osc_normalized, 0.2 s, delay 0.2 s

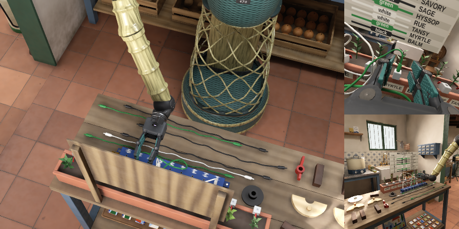R 933 -280 949, 99 -14 -6, -13 -99 2, 44. Base. Camera 1556 -59 2308, -51 -10 -85, -18 98 0

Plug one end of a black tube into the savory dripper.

[-0.095, 0.019, -0.005, -0.132, 0.168, 0.075, 0.21, 0.000, 0.000, 0.000]
